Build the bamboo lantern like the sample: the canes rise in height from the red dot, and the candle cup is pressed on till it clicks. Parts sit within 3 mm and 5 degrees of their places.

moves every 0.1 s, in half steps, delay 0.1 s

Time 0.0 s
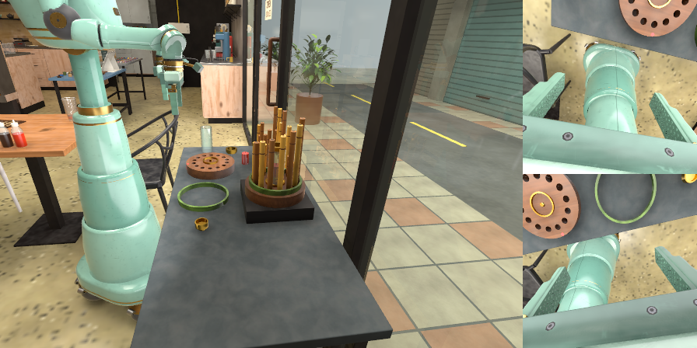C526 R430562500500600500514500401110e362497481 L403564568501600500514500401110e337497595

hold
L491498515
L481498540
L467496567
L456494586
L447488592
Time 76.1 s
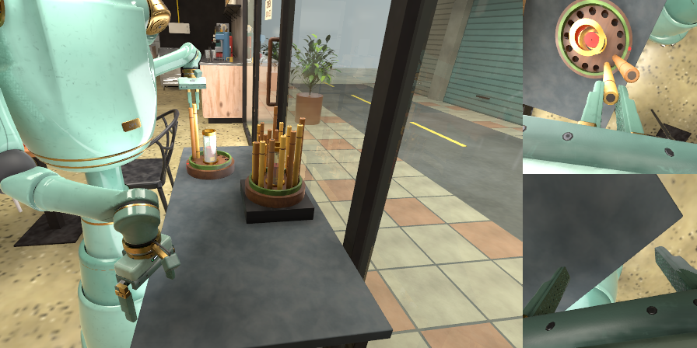C526 R446631362500600500462500408110e377565380 L432576560506598484405501469016e369540532

L500510500
L500510500
L500510500
L500510500
L500510500
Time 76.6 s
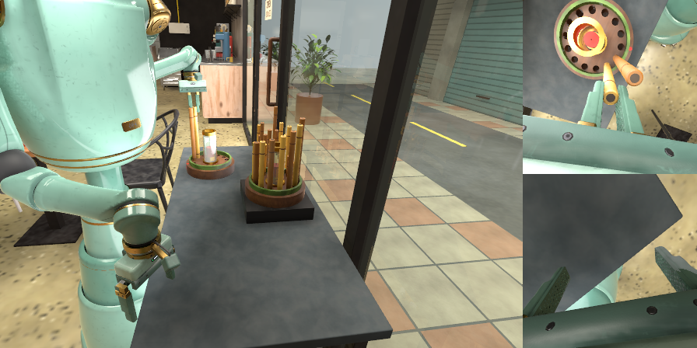C526 R446631362500600500462500408110e377565380 L432579560506599484405501469016e370542530

L500508500
L500508500
L500508500e498500498
Le496496500
hold
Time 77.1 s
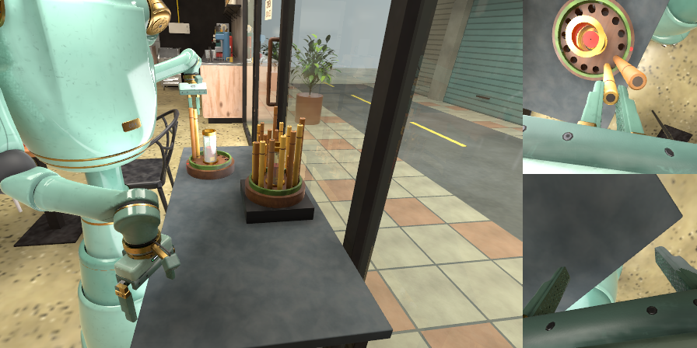C526 R446631362500600500462500408110e377565380 L433581560506599484405501469016e371544529

hold
hold
L500500500500500500514
L500500500500500500508
hold
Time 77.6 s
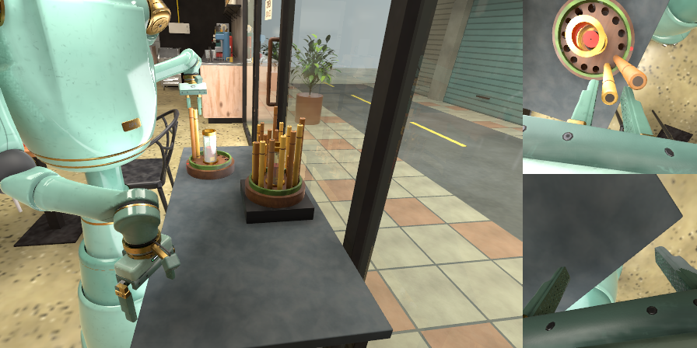C526 R446631362500600500462500408110e377565380 L433581560506599484405501469030e371544529

hold
L500488500
L500468500
L500458502
L504464502
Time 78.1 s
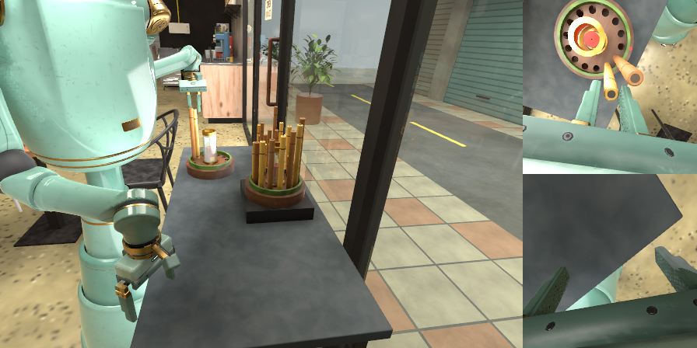C526 R446631362500600500462500408110e377565380 L433577560506599484405501469024e370541531

L521474510500500500507e509482535
L544478523e530488552
L569478533498492498500e549486568
L585480542496480498500e564486573
L594484545494470498500e575490566
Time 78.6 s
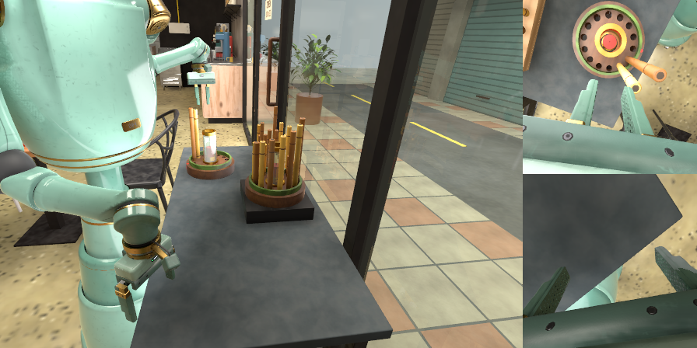C526 R446631362500600500462500408110e377565380 L444570565507598484406501465031e374535544

L598490545494466496500
L600496544496464494500
L600502546496464494500
L600506546496466494500e590510521
L600506546496466494500e591510515
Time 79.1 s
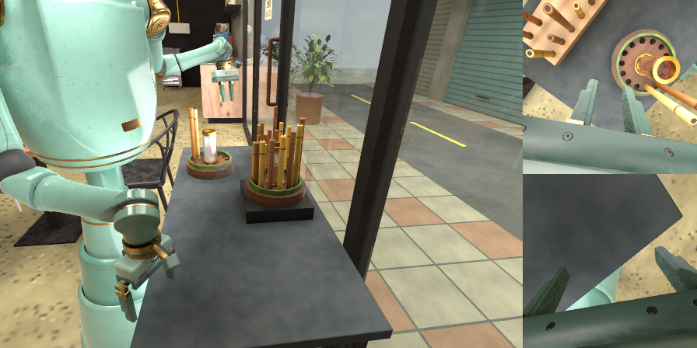C526 R446631362500600500462500408110e377565380 L470569578515597481422500438031e395533559

L600506546498464494500e591506511
L600508548498464494500
L598508549497466492500
L598508549497466492500
L598508547499466492500
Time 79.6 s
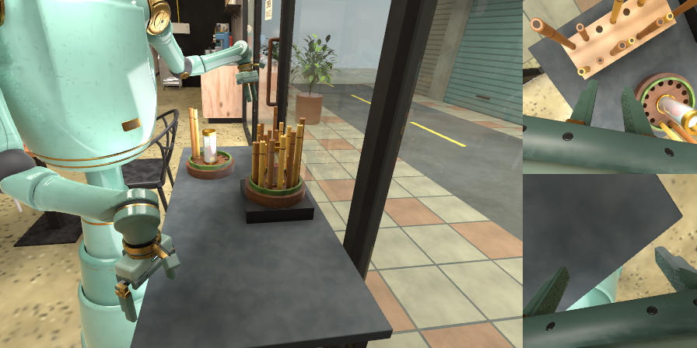C526 R446631362500600500462500408110e377565380 L497571590525595482444499417031e420533562

L598510547500466494500
L589510541500474494500
L573508534
L552508526
L531508518
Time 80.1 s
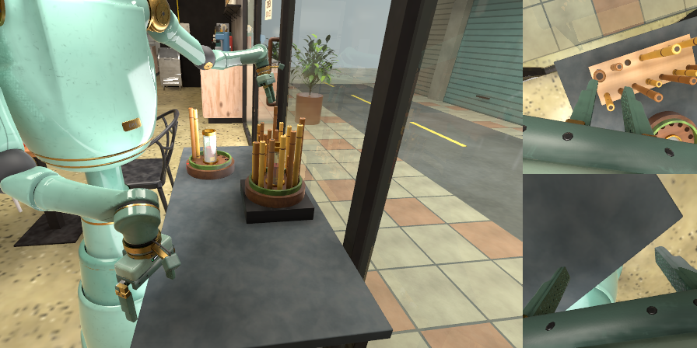C526 R446631362499600500462500408110e377565380 L519573601531594486463499407031e444523562

L515506509
L506504504502498500500
hold
hold
hold
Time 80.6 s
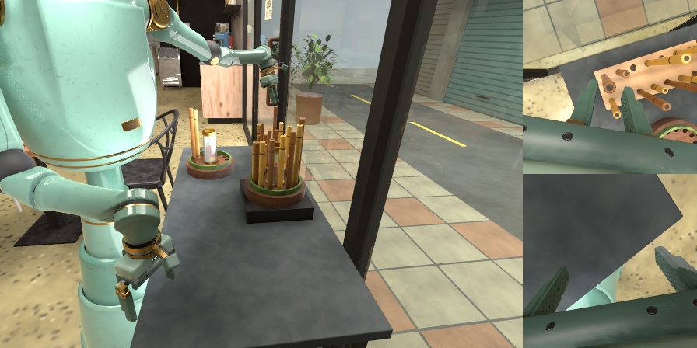C526 R446631362499600500462500408110e377565380 L522574603532594487464500407031e451519561

L500512498
L500528498
L500538498
L500538500502502500500
L500530500
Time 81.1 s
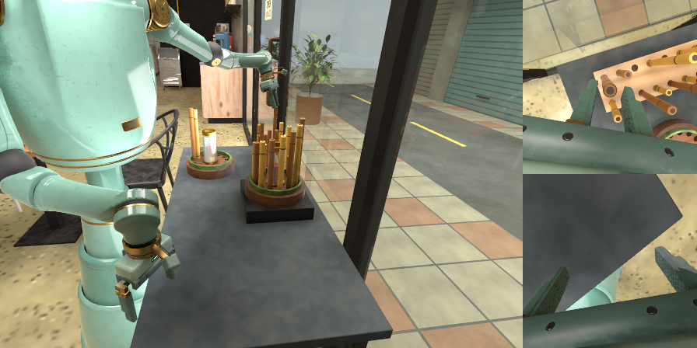C526 R446631362499600500462500408110e377565380 L522581603532594487463500407031e453519560

L500520500
hold
hold
hold
L498500500500500500469
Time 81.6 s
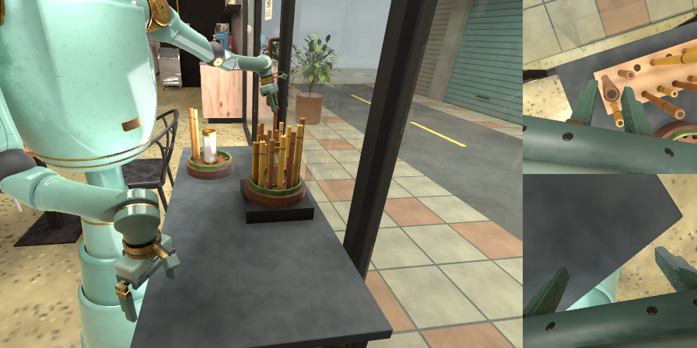C526 R446631362500600500462500408110e377565380 L523584603532594488463501407031e455519559

hold
hold
hold
L500494498
L500474498
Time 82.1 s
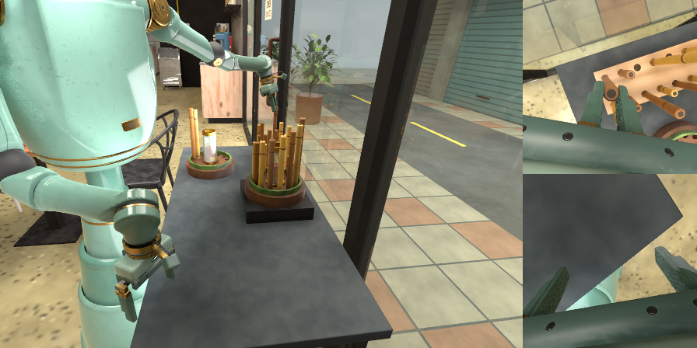C526 R446631362499600500462500408110e377565380 L522584603532594488463501407016e455519559

L500452500
L498436500
L496426498
L487416491498502500500
L477410484498506500500
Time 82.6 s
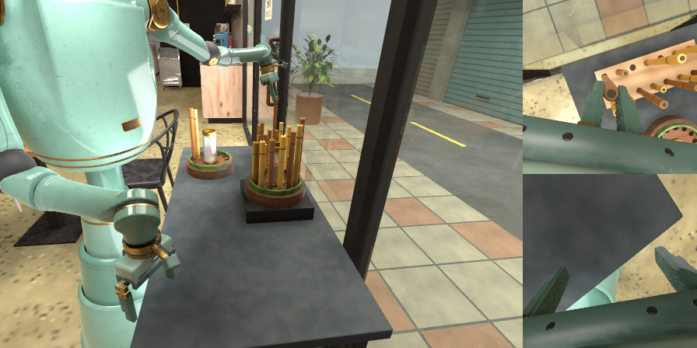C526 R446631362499600500462500408110e377565380 L522569602532594488463501407016e450519562

L460416473498518500500
L445426466498530500500
L431446461498536500500
L421462460498538500500
L415476458498540502500
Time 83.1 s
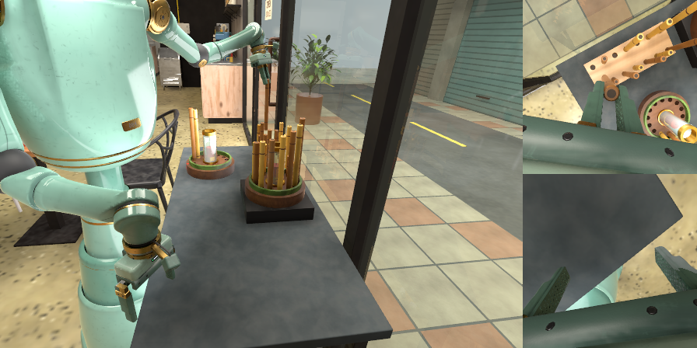C526 R446631362499600500462500408110e377565380 L508551594529594482444501417016e437521566

L411486459498540502500
L409494459498538502500e416502508
L407496461498538502500e409488511
L407496461498538502500e408480509
L409492461498538500500
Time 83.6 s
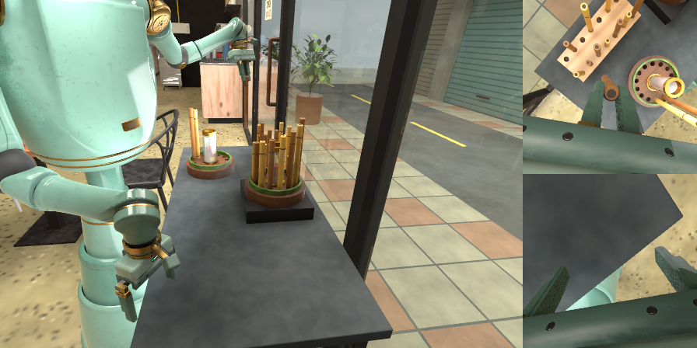C526 R446631362499600500462500408110e377565380 L484548584521594474419501442016e416524568

L409490463498538500500
L407490463498538502500
L407494463498538502500
L407500463498538502500
L409514465498538500500
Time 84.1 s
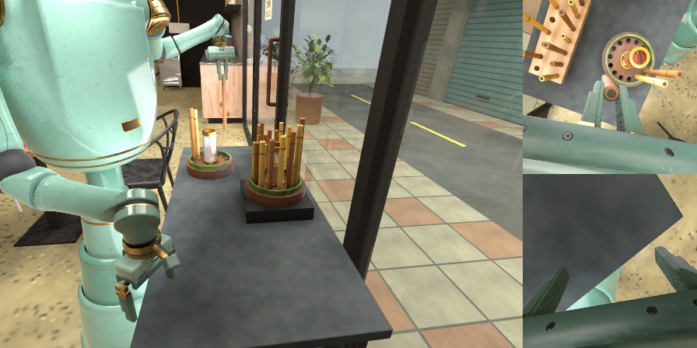C526 R446631362500600500462500408110e377565380 L460546574510594469404501472016e394520566

L413530467496538500500e429496467
L425552470498534502500e439508463
L440568475498528502500e457526459
L459576483498518500500e475542458
L477576492
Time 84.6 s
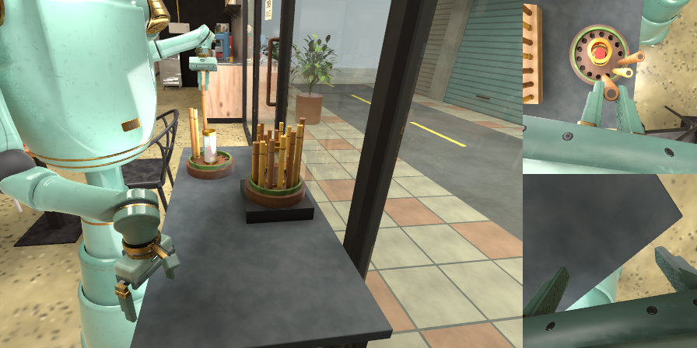C526 R446631362500600500462500408110e377565380 L441558566500594466400501502016e377522557

L490566497
L498552498e504532478
L500538500e503518486
L500524500e503514490
L500512500e503512492
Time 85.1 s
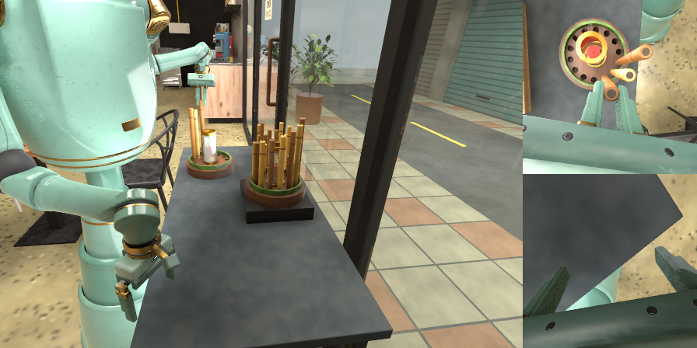C526 R446631362500600500462500408110e377565380 L439573566499594466400501503016e377532549

hold
hold
hold
Re497500484
Re490496455
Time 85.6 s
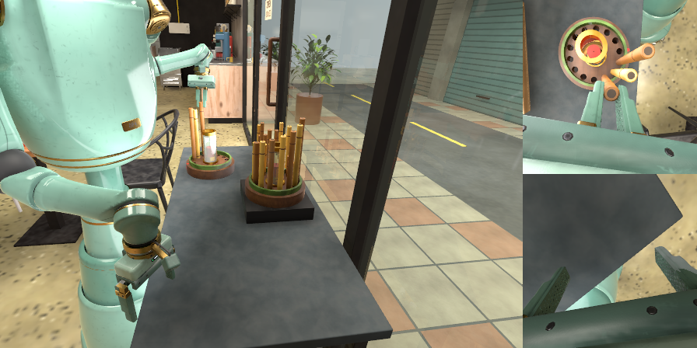C526 R446631362500600500462500408110e377565380 L439574566500594466400501503016e377534548

Re489490433
R500500500e492484426
Re498482426
Re502478426
R498500500e506474427
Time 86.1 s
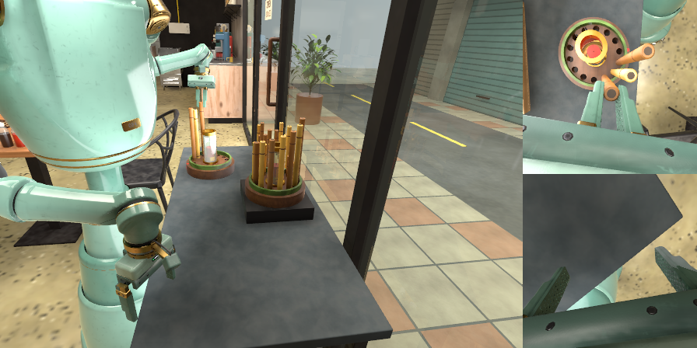C526 R446631362500600499462499408110e376562365 L439574566500594466400501503016e377534548

Re511470431
Re517466434
R500490500e516468445
R502468498e509476461
R508442495500500498500
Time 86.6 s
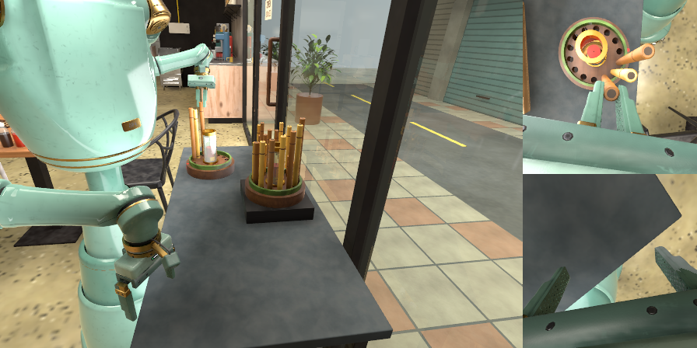C526 R446629362500600499462499408110e379555347 L439574566500594466400501503016e377534548

R517418493497500490500
R525404490495500482500
R527400490492500481500
R527398490492500481500
R527398488492500481500
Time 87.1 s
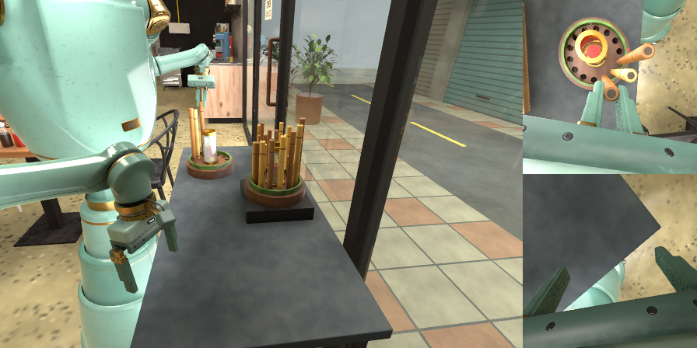C526 R452606360512599495462500408110e377550340 L439574566500594466400501503016e377534548

R527398488490500481500
R527398488490500479500
R527398488490500479500
R527398488492500481500
R525404490493502483500e526470476
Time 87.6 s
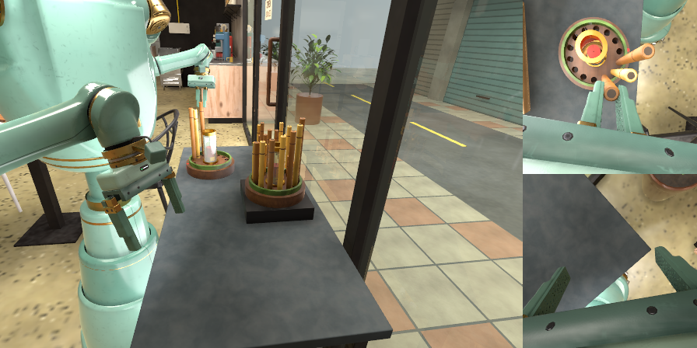C526 R459578357531594487462500408110e378544333 L439574566500594466400501503016e377534548

R519422492495500488500
R515442493
R510462495
R506478498
R502490500
